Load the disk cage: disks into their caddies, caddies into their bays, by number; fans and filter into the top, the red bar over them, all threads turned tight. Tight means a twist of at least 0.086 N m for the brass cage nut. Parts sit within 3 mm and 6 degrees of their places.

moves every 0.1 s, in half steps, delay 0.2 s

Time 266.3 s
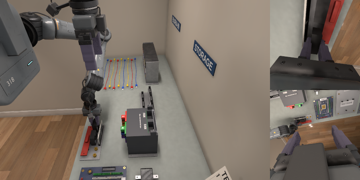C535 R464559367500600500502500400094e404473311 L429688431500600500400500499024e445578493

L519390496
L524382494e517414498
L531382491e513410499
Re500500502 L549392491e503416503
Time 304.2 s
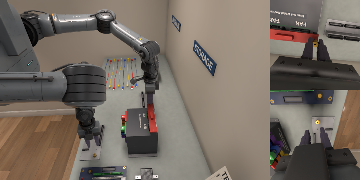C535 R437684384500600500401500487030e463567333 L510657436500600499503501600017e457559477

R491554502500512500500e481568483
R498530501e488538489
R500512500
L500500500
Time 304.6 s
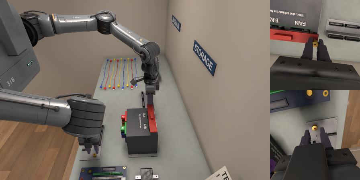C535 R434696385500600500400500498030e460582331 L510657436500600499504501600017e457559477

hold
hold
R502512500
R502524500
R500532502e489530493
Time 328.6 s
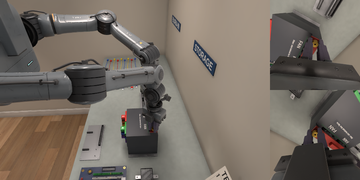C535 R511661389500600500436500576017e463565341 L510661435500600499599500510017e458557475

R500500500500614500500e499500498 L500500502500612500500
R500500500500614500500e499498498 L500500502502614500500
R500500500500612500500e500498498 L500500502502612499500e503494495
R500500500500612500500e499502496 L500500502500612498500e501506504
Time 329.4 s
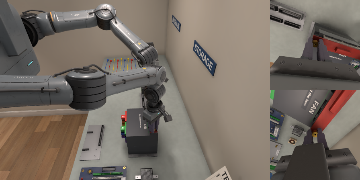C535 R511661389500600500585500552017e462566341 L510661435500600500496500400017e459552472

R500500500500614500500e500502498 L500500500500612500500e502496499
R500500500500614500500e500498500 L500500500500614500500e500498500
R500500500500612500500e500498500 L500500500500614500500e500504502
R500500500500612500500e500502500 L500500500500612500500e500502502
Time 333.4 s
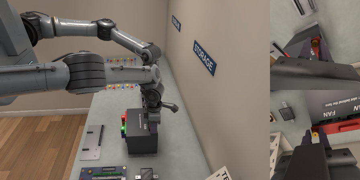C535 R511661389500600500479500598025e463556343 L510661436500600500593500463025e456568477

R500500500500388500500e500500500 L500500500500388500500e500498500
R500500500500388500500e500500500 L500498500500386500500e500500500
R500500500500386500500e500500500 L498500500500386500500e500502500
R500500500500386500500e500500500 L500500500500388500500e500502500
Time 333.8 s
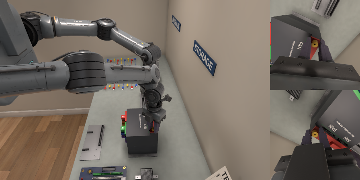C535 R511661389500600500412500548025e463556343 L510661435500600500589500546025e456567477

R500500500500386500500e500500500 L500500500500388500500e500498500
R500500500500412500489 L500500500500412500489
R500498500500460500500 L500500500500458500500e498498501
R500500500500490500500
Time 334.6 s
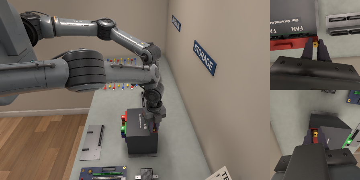C535 R511661389500600500405500467017e463555344 L510661435500600500526500597017e456567477

R500500500500572500495 L500500500500570500495
R500500500500602500500 L500500500500602500500
R500500500500612500500 L500500500500612500500e508472494
R500500500502612500500 L500500500500612500500
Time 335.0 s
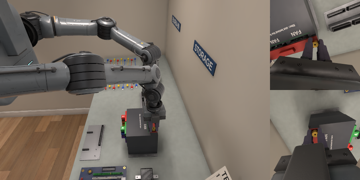C535 R511661389500600500401500513017e463559343 L510661435500600500566500575017e456565477

R500500500502612500500 L500500500500612500500
R500500500500614500500 L500500500500614500500
R500500500500614500500 L500500500500614500500e504472491
R500500500500612500500e497512497 L500500500500612500500
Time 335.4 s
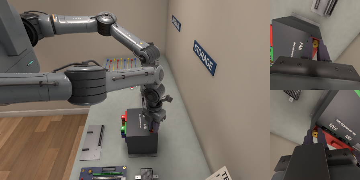C535 R511661389500600500445500583017e463565341 L510661435500600500600500499017e457559476

R500500500500612500500e500502502 L500500500500612500500
R500500500500612500500e500500502 L500500500500614500500
R500500500502614500500e502498499 L500500500500614500500e502480492
R500500500502614500500 L500500500500612498500e500496500
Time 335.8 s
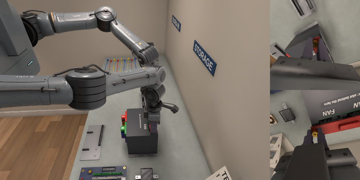C535 R511661389500600500526500596017e462566341 L510661435500600500565500424017e459553473

R500500500500612500500e500502500 L500500500500612498500
R500500500500612500500e501496502 L500500500500612500500e498498500
R500500502500614500500e500496502 L500500500500612500500e499508504
R500500502500614500500e500502502 L500500500500614500500e502504500
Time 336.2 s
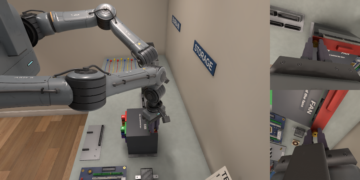C535 R511661389500600500590500543017e463566341 L510661435500600500485500401017e459552472

R500500502500612500500e498502500 L500500502500614500500e503496497
R500500500500612500500e500500500 L500500500500612500500e502498499
R500500500500614500500e500498500 L500500500500612500500e502502500
R500500500500614500500e499500498 L500500500500614500500e502504500
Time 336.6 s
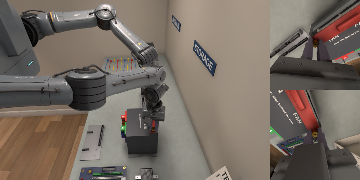C535 R511661389500600500592500460017e462566341 L510661435500600500416500446017e459552472

R500500502500612500500e498502500 L500500502500614500500e502498499
R500500500500586500500 L500500502500586500500
R500500500500542500500 L500500502500542500500
hold
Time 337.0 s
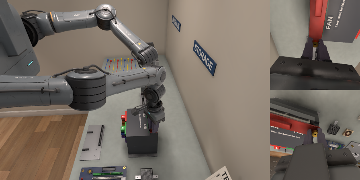C535 R511661389500600500537500407017e462567341 L510661435500600500402500521017e459551472

hold
R500500500500500500510 L500500502500498500510
R500500500500500500508 L500500502500498500508
hold
hold
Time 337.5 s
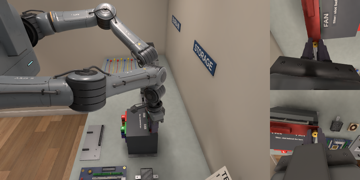C535 R511661389500600500532500405017e462567341 L510661435500600500403500526017e459551471

L500500500
hold
R500500500500492500500 L500500498500492500500
R500500502500450500500 L500500498500452500500
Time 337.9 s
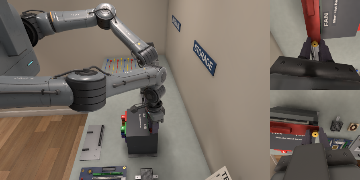C535 R511661389500600500532500405025e462567341 L510661436500600500403500526025e459551472

R500500502500406500500 L500500500500406500500
R500500500500386500500e501472502 L500500502500386500500
R500500500500382500500 L500500500500382500500
R500500500500382500500 L500500498500382500500
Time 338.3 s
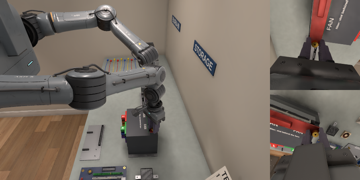C535 R511661390500600500572500431025e463564342 L510661435500600500402500478025e458555474

R500500500500382500500 L500500500500382500500
R500500500500382500500e500468508 L500500500500382500500
R500500500500382500500 L500500500500382500500
R500500500500382500500 L500500500500382500500
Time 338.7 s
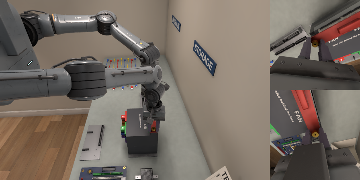C535 R511661389500600500599500514025e463558343 L510661435500600500456500410025e457562476

R500498500500382500500e501492502 L500500500500382500500
R500500500500382500500e500504498 L500500500500382500500
R500500498500382500500e500500498 L500502500500382500500e500514498
R500500500500382500500e500498500 L500502500500382502500e501504496
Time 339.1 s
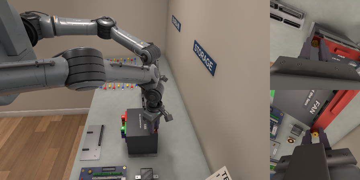C535 R511661389500600500551500586025e463555344 L510661435500600500543500410025e456568478

R500500502500390500475e500500498 L500500500500390500475e500498498
R500500502500432500500 L500500500500432500500
R500500500500476500500 L500498500500476500500
hold
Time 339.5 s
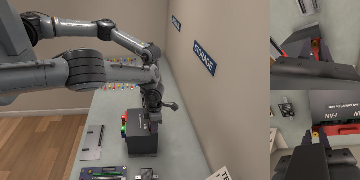C535 R511661389500600500472500596025e463555344 L510661435500600500595500470025e456568478

hold
hold
R500500502500508500500 L500500500500508500500
R500500502500548500500e500530490 L500500500500548500500
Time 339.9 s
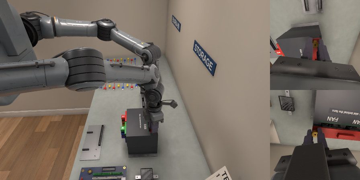C535 R511661389500600500468500595017e463555344 L510661435500600500597500474017e456568478

R500500502500592500500 L500500500500592500500
R500500500502612500500 L500500500500610500500
R500500500502616500500e499522487 L500500500500614500500
R500500500500616500500 L500500500500616500500
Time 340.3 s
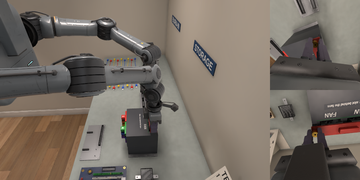C535 R511661389500600500513500599017e463561342 L510661435500600500575500433017e456565477

R500500500500616500500 L498500500500616500500
R500500500500616500500 L498498500500614498500
R500500500500614500500e499516498 L498498500500614498500e505468489
R500500500502614500500e501500494 L500498500500616500500
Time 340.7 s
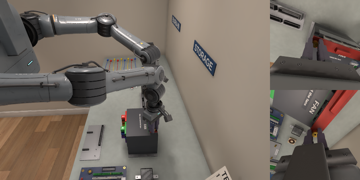C535 R511661389500600500585500553017e462566341 L510661435500600500497500400017e457560476

R500500500502616500500e503494497 L500498502500618500500
R500500500500616500500e500500500 L500498500500616500500
R500500502500610500500e500504502 L500498500500608500500e502482492
R500500500500570500500 L500498500500568500500
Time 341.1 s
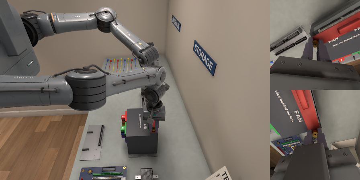C535 R511661389500600500596500471016e462566341 L510661435500600499422500438016e458553473

L500498500500526500500
R500500500500506500500
hold
hold
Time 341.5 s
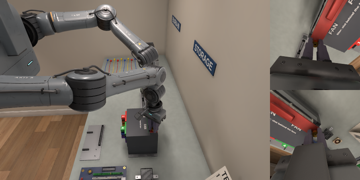C535 R511661389500600500576500435016e462567341 L510661435500600500404500473016e459552472

hold
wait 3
R500500500500516500500e501496502 L500496500500516500500
R500500500500530500500 L500496500500530500500
R500500500500538500500 L500496500500536500500
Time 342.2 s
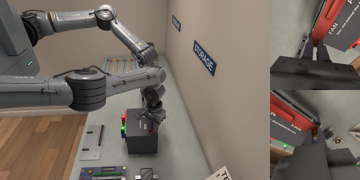C535 R511661389500600500575500434016e462566341 L510661435500600500403500475016e459552472

R500500500500536500500e500500500 L500496500500534500500e500502502
R500500500500522500500 L500498500500522500500
L500498500500510500500
hold
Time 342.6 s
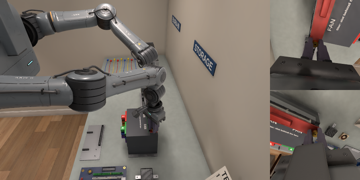C535 R511661389500600500558500418017e462566341 L510661435500600500400500497017e459552472

hold
hold
R500500500500502500515 L500498500500502500515
hold
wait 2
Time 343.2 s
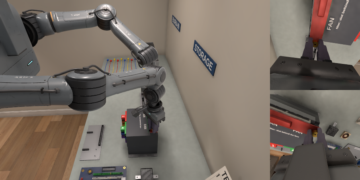C535 R511661389500600500556500417017e462567341 L510661435500600500400500500017e459552472

hold
hold
R500496502 L500496500
R500480502 L500482500
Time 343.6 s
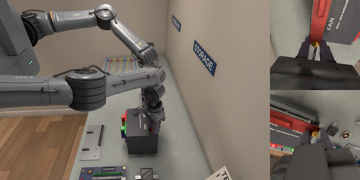C535 R511661389500600500556500417032e462567341 L510661435500600500400500500032e459552472

R499464498500500500518e507464487 L498464501500500500518
R492454484e509446463 L490454516
R479452466e512442441 L475454533
R462452444e512440410 L459452552
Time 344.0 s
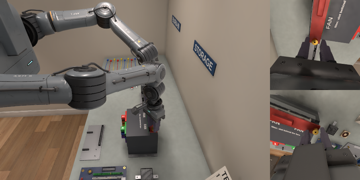C535 R511656389501600500556500417032e464560337 L510656436500600500400500500032e458547475

R451452429e503444396 L449450566
R456460436e496452417 L452460560
R468472455e493462445 L466472545
R481486475e494480472 L481486526
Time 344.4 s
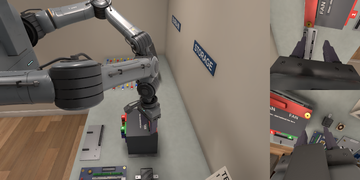C535 R502645376501600500556500417050e464548317 L501645448500600500400500500050e450539491

R492492490e497490487 L491494510
L500498502
hold
hold
